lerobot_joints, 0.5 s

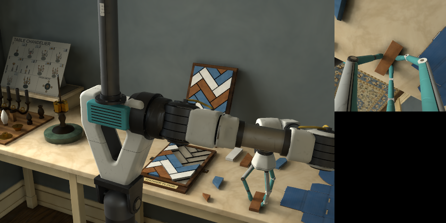R joints 70 81 -87 112 -100 75 -62, 385 -367 14, 0 1 -100, 8 -100 -1, 37, tips 0 -30 199, 17 14 198, -17 14 198. Torso joints 391. Base. Camera -945 -665 916, 82 42 -38, 46 -89 0
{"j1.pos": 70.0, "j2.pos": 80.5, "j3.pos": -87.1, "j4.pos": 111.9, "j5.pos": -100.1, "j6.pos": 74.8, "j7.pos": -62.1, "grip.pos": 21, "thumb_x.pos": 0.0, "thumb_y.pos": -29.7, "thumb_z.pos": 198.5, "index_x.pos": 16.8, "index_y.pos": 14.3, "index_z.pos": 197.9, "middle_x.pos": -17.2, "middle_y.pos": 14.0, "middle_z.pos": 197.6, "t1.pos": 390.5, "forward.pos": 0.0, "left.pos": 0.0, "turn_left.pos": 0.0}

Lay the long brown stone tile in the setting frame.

{"j1.pos": 76.9, "j2.pos": 75.7, "j3.pos": -87.5, "j4.pos": 113.0, "j5.pos": -96.8, "j6.pos": 81.3, "j7.pos": -61.2, "grip.pos": 11, "thumb_x.pos": 0.0, "thumb_y.pos": -15.4, "thumb_z.pos": 195.5, "index_x.pos": 9.3, "index_y.pos": 4.2, "index_z.pos": 194.7, "middle_x.pos": -10.3, "middle_y.pos": 5.4, "middle_z.pos": 194.5, "t1.pos": 389.5, "forward.pos": -0.1, "left.pos": -0.1, "turn_left.pos": 0.0}
